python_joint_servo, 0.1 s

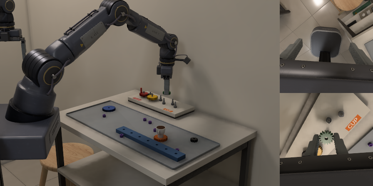R joints 45 45 -13 57 -3 62 47, 402 -659 87, 0 0 -100, -99 16 0, 34. L joints -34 33 -6 91 -16 67 37, 445 27 242, 0 0 -100, 0 -100 0, 110. Torso joints 538. Base. Camera -1173 -499 615, 95 -2 -32, -3 -100 -1
right.servo_j([0.784, 0.782, -0.225, 1.003, -0.053, 1.090, 0.824])
right.gripper.move(0.034)
left.servo_j([-0.599, 0.582, -0.102, 1.588, -0.271, 1.162, 0.641])
left.gripper.move(0.110)
torso.move(0.538)
base.move(0.000, 0.000, 0.000)

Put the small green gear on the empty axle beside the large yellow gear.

right.servo_j([0.749, 0.855, -0.226, 0.884, -0.048, 1.144, 0.869])
right.gripper.move(0.001)
